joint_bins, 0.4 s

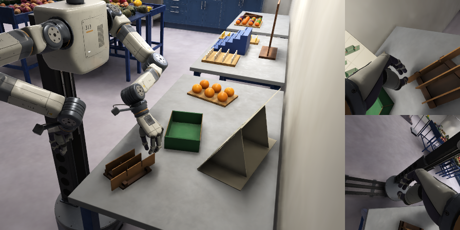R joints 21 94 -51 121 106 -86 -134, 228 -407 992, 1 0 -100, -92 39 -1, 10, tips 16 36 122, 23 61 124, 6 61 124, -10 40 66, -21 39 59. L joints 56 -9 -86 77 21 -76 67, 485 -218 947, 0 0 -100, -93 36 0, 12, tips 16 -34 123, 23 -60 125, 6 -62 124, -10 -40 65, -21 -39 59. Torso joints 828. Base. Camera 862 -1040 1624, -29 82 -50, 94 35 4

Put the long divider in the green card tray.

127 131 126 130 127 129 124 46 127 123 130 129 130 129 128 130 129 128 128 128 128 128 128 128 128 128 129 128 128 128 47 127 137 131 129 122 130 128 124 130 128 128 130 128 128 129 128 128 128 128
